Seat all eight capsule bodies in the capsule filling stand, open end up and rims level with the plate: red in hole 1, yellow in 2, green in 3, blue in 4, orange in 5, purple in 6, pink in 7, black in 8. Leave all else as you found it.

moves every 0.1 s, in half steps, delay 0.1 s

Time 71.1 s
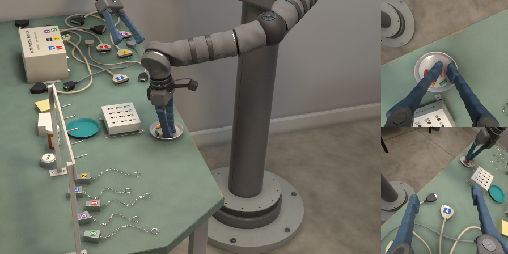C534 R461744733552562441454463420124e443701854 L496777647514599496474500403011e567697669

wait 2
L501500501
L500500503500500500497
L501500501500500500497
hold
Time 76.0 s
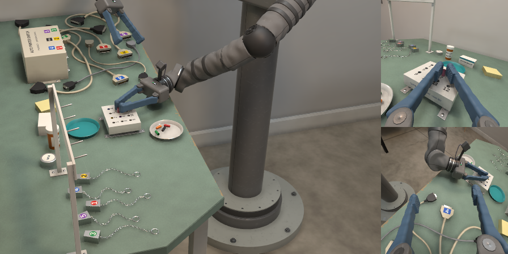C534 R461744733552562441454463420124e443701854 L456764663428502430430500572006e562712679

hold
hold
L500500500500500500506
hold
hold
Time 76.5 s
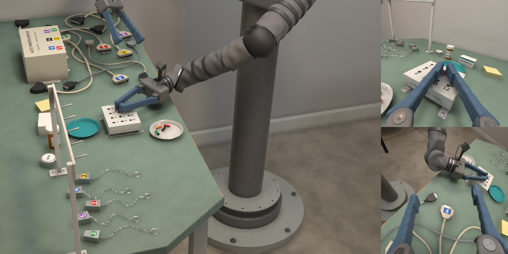C534 R461744733552562441454463420124e443701854 L456764663428502430430500572011e562712679

hold
hold
hold
L500492497506498492500
L503486494513496482500
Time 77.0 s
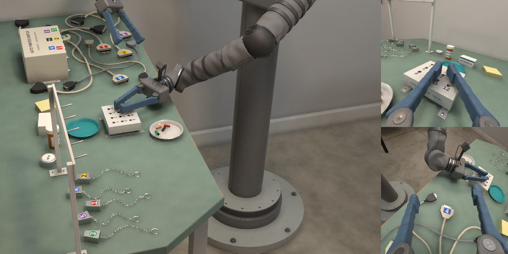C534 R461744733552562441454463420124e443701854 L456764663428503430430500572012e562712679

L512482489523494466500e505430459
L523488483531492454488
L539492477535490447500
L554496470541488447500
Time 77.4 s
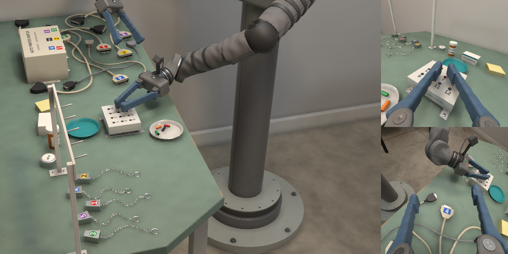C534 R461744733552562441454463420124e443701854 L458762661433522429428504569012e564701672

L566498467553478466500
L570500466565464493500e550458454
L566504470576446521500
L559504471578430544511
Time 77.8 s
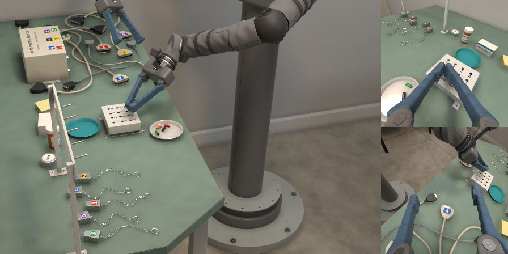C534 R461744733552562441454463420124e443701854 L468762656447552433420497560000e571693665

L551506476578420555500
L547506477575412561500
L547508480571408562500e541548494
L546508481567404561500e534546498
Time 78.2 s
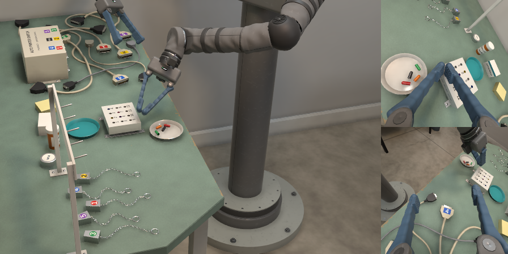C534 R461744733552562441454463420124e443701854 L477763652459567438413451505011e579700662

L546510484563400559500e530544502
L544510485561398558500e524544505
L543510489557394556500
L540510492554392556500
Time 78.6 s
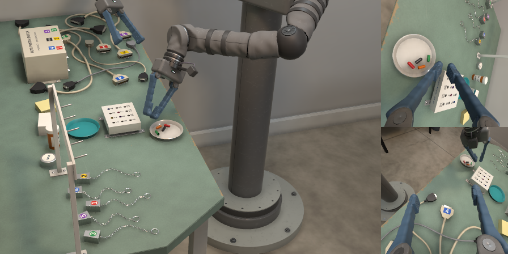C534 R461744733552562441454463420124e443701854 L484764650469576443446436445011e584707663

L535510494550388552500
L531512495547386552500
L527512499543384550500e488532520
L523512500540382547500
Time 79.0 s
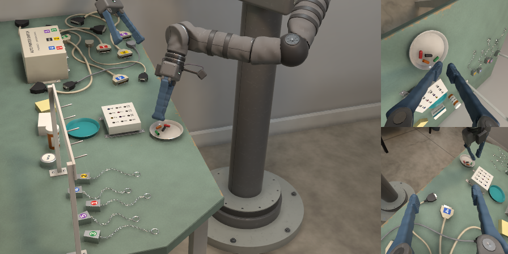C534 R461744733552562441454463420124e443701854 L489766649480583448508448415011e584713666

L518510502535380545500
L514510500530378543500
L510510502526376542500
L506512503522376543500
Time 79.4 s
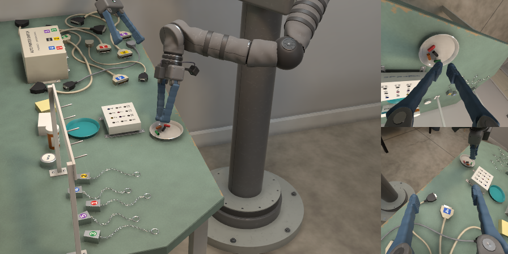C534 R461744733552562441454463420124e443701854 L491767649490588453563469429011e580717670

L501512504516378543500
L500514503513384540500e470512526
L499522501508408531500e478510521
L497526500505436523500
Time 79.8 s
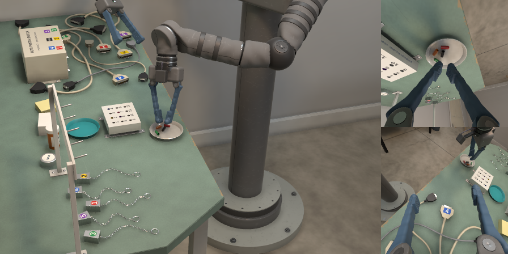C534 R461744733552562441454463420124e443701854 L492769650499591458598492481011e575719674

L497524500
L497514500500484506500
L500506500
hold
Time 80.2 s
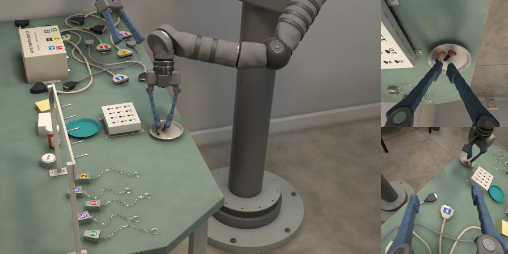C534 R461744733552562441454463420124e443701854 L491772650501591460600500502011e574720675

hold
hold
L500506500500502500500
L501514501500504500500
L501518501
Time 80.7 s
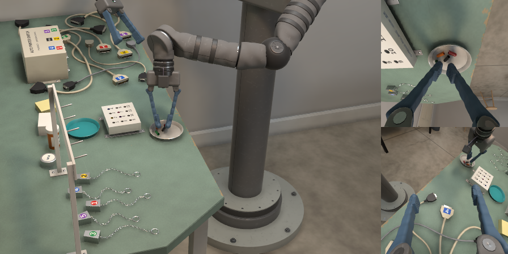C534 R461744733552562441454463420124e443701854 L491773650501591459600500502011e574721675

L501520501
L503514500501506501500
L507510499501512501500
L510504496500518500500
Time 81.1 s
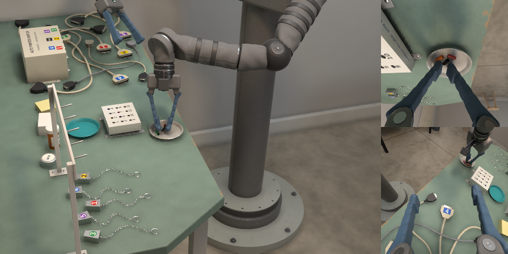C534 R461744733552562441454463420124e443701854 L492776650500591460600500500011e576722675

L513502496500522500500
L514502495503524500500
L514502495508526500500
L514502495514526497500
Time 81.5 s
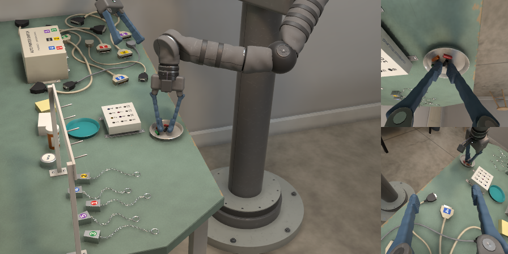C534 R461744733552562441454463420124e443701854 L494776650495592460599500488011e581723673

L514502497521526496500
L516502496524524493500
L514502497528524492500
L514502500528522492500
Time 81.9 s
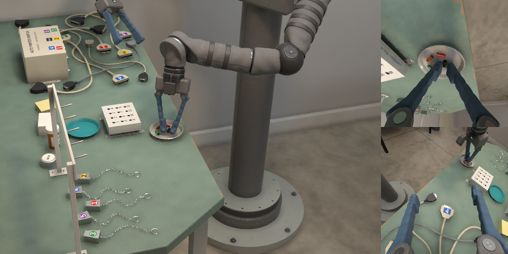C534 R461744733552562441454463420124e443701854 L496777649493595471597500474011e584721670

L514504503530518491500
L513504507530512491500
L508502511531506489500
L505502514530504488500
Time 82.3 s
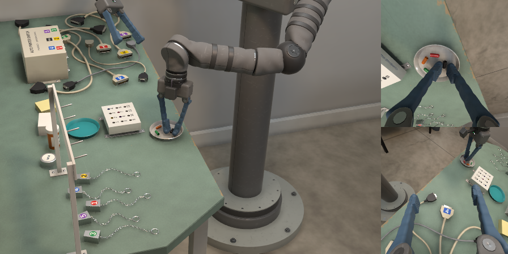C534 R461744733552562441454463420124e443701854 L498777649495599487594500465011e583719669

L505500514530500488500
L507500516530500488500
L505498514531500489500
L505498514531500489500
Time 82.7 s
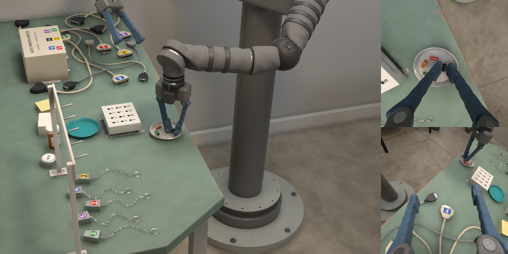C534 R461744733552562441454463420124e443701854 L499777652502600506594500465011e578716670

L505498514531500489500
L505496514528500489500
L505498514526500489500
L501498510517500492500
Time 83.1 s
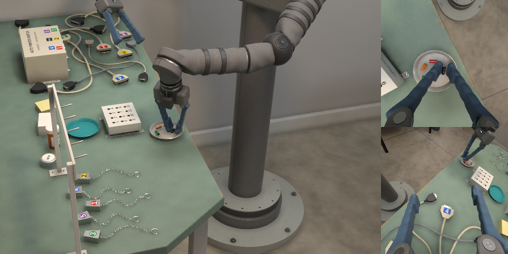C534 R461744733552562441454463420124e443701854 L500777654507598520594501465011e572713672

hold
hold
hold
L500502500
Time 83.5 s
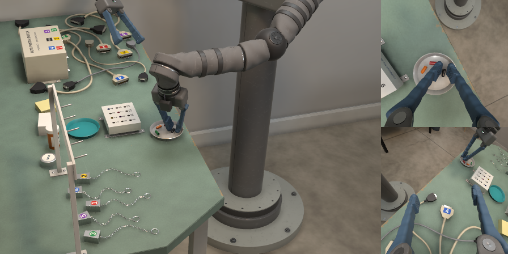C534 R461744733552562441454463420124e443701854 L500777655510596526594500465011e569711673

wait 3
L500500500500500500497
hold
L500500500500500500497
L500500500500500500497
hold
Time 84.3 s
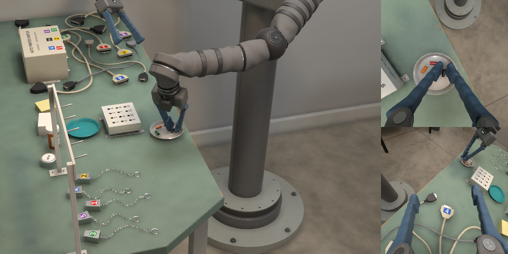C534 R461744733552562441454463420124e443701854 L500777655510596526594500465007e569711673

hold
L500478500500504503500
L500454500497512508500
L500440497487540524500
L499440499475570538500
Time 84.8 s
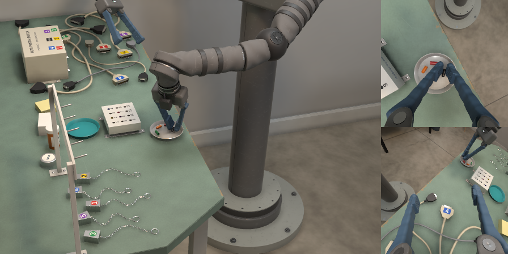C534 R461744733552562441454463420124e443701854 L500773655508597524592502462007e573711671

L493454498464594546500
L484464501457606547500
L473472504450610543500
L463476505443612539500
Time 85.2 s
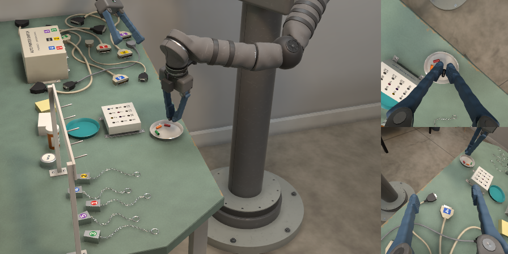C534 R461744733552562441454462420124e443701854 L498766655492600505562509422007e585718668

L453480509436610531500
L443484510430608526500
L436488514423606518500
L429490516418602513500
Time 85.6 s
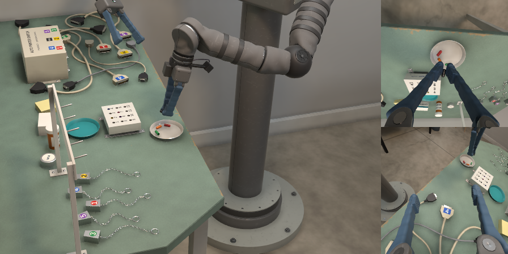C534 R461744733552562441454463420124e443701854 L490763656469593480501479402007e590725670

L425490520412598507500
L422490520408592502500
L420490524404588495500
L420490524400582491500
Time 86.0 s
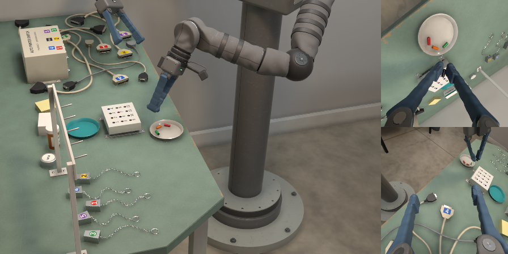C534 R461744733552562441454463420124e443701854 L480762658453580461462442428007e591727671

L420490527394576485500
L422490528390570481500
L426490530386562477500
L430492528383556474500
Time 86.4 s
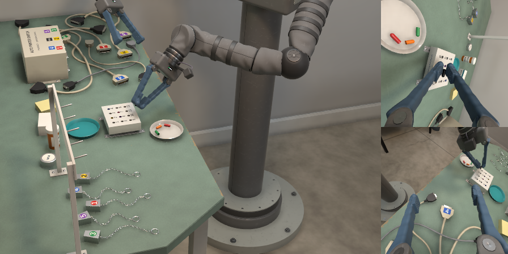C534 R461744733552562441454463420124e443701854 L466760662438554442436423497007e585724672

L439492529380548471500
L447494526379540467500e433476523
L457496525379530467500e430482531
L464498523385520467500
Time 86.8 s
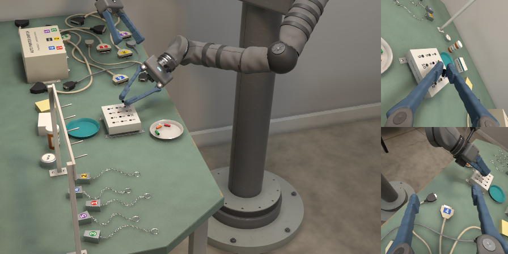C534 R461744733552562441454463420124e443701854 L458759666431528434431448550007e575721675

L476506518404512473500
L484510512431506480500
L493512507459504489500
L499508504480502494500
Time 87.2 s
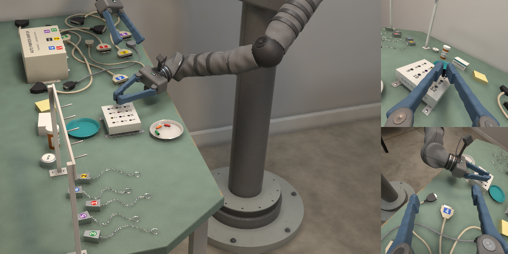C534 R461744733552562441454463420124e443701854 L454760669428504430430489571007e568722681

hold
hold
hold
hold
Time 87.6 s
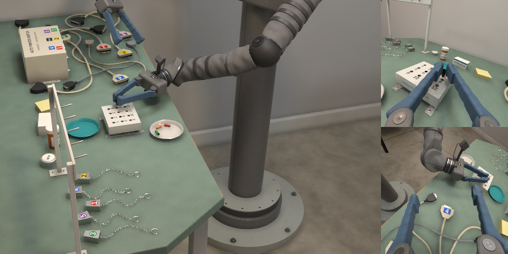C534 R461744733552562441454463420124e443701854 L454761669428501431431495572007e567722681

L500506500
L500512500
L499518501
L500518500
L500514500
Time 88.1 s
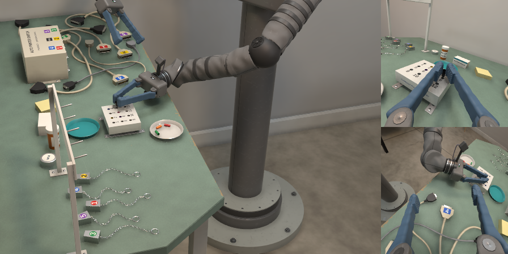C534 R461744733552562441454463420124e443701854 L454763669428501431431494572007e567723682

L500512500
hold
L501506501
hold
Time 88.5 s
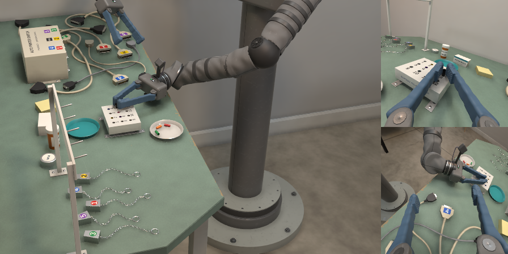C534 R461744733552562441454463420124e443701854 L454764669428502431431495572007e567723683

hold
hold
hold
L500500500500500500506
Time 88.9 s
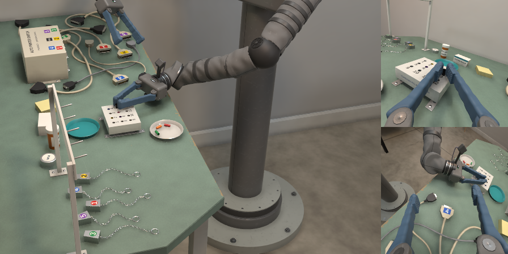C534 R461744733552562441454463420124e443701854 L454765669428502431431495572006e567723683

hold
hold
hold
hold
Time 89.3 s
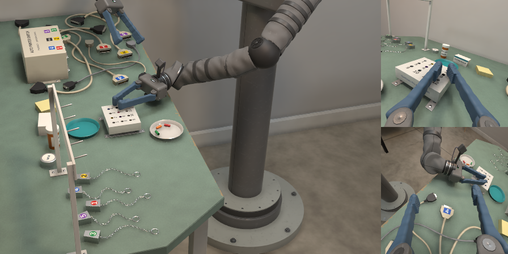C534 R461744733552562441454463420124e443701854 L454765669428502431431495572012e567723683

hold
L500492500503500489500
L501486499506504475500
L509484495511508456500e511430442
L519488490514514442488e517404425
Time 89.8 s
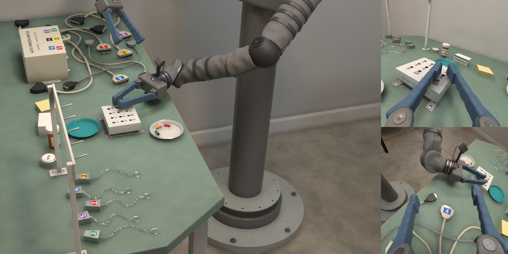C534 R461744733552562441454463420124e443701854 L454763669428511432431500573012e568719679

L534492487515520432500
L550496483518524430500
L568500479518528430500
L580502476520532431500
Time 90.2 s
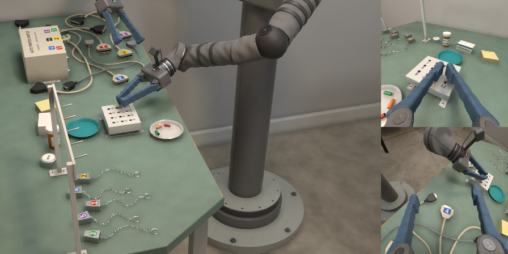C534 R461744733552562441454463420124e443701854 L459762667429538440441514579000e573701666

L588504476521534435500
L592506475522538437511
L592508475524540441500
L592510475525544442500
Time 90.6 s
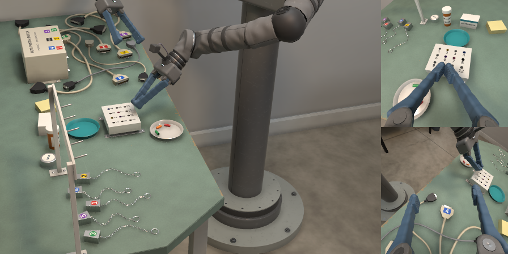C534 R461744733552562441454462420124e443701854 L473763663438566458463522590000e582681657

L587512478529546447500
L577514479529546450500
L558520483532548455500e516458496
L544524488533548460500e516522493
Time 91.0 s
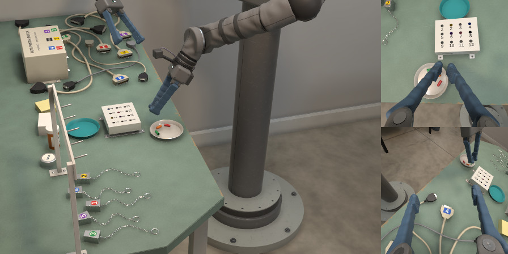C534 R461744733552562441454463420124e443701854 L487766659455588485495514599011e587666656

L528536495527540471500e514566492
L517542500520526481500e506572494
L508538503511514492500e500550500
Le499526501
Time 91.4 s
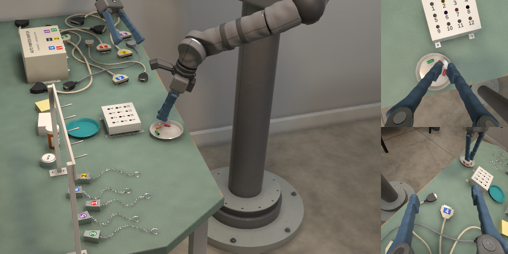C534 R461744733552562441454463420124e443701854 L491771659465594503513501599011e589675655

hold
hold
hold
L503504500
L506510500
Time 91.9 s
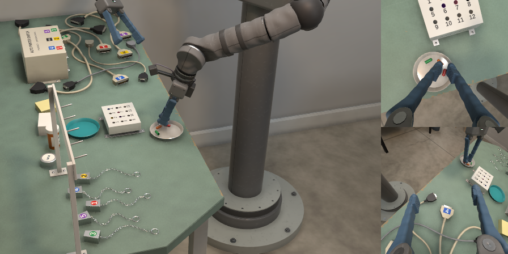C534 R461744733552562441454463420124e443701854 L491773659466594505514500599011e589676655

L506514500
L503516500
L501514499
L500512500
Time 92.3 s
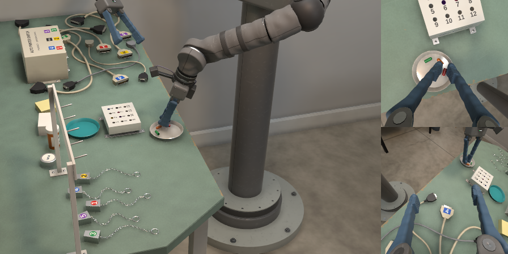C534 R461744733552562441454463420124e443701854 L492775659466594505514500599011e589678655

L500510497
L497506494
L495504491
L492500489
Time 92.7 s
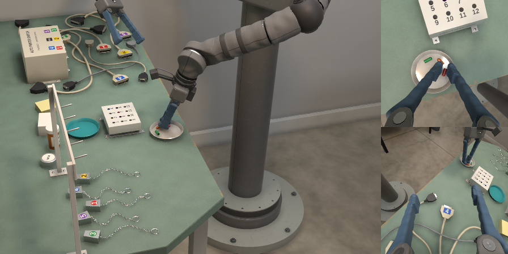C534 R461744733552562441454463420124e443701854 L491776658466594505514500599011e589679655

L492500489499500499500
L493500490
hold
L499502499
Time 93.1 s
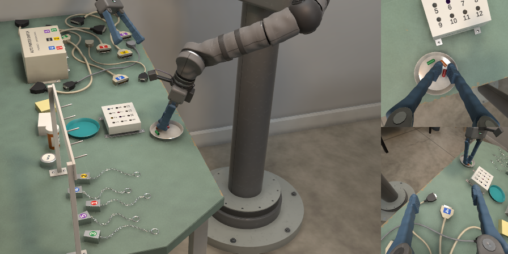C534 R461744733552562441454463420124e443701854 L490776657466594505514500599011e588680655

hold
L500502500
hold
hold
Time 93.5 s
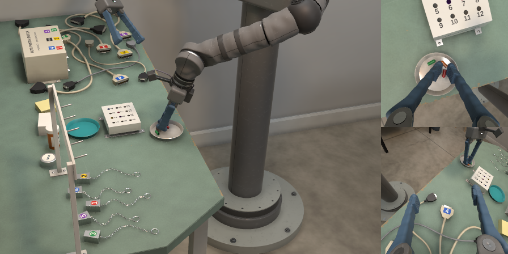C534 R461744733552562441454463420124e443701854 L490777656467594504514500599011e588680655

hold
L501500501500500500497
hold
hold
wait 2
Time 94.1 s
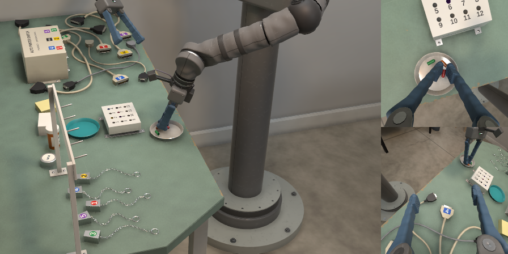C534 R461744733552562441454463420124e443701854 L490777657467594504514500599007e588680655

hold
L500476500499500501500
L499452499496496504500
L493430496488482514500
L486426494480466525500
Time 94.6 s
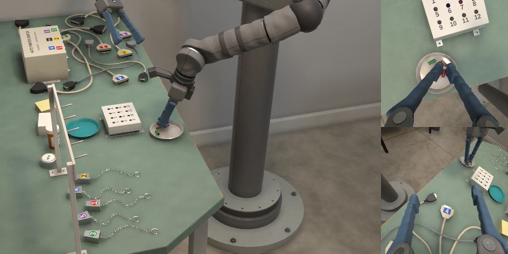C534 R461744733552562441454463420124e443701854 L490771656464593501512503599007e589676655

L472434491471454536500
L455444491471450545500
L437456489471450550500
L421466487473452556500
